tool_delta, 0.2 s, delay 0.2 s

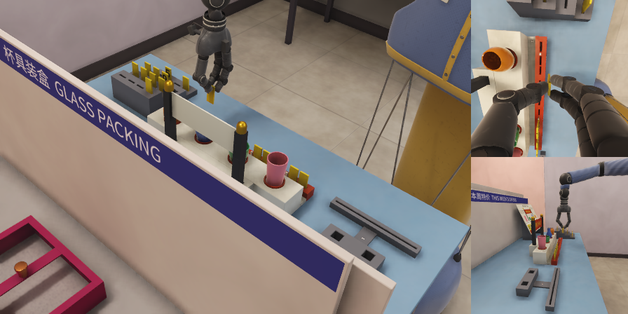R -23 784 1213, -2 100 0, 66 1 76, 0, tips 0 -12 176, 15 10 178, -15 10 178. Base. Camera 942, 4 65 76, 100 -6 0

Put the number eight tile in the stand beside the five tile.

R408482520498499500500t500509496i500493497m500493498 B500500500
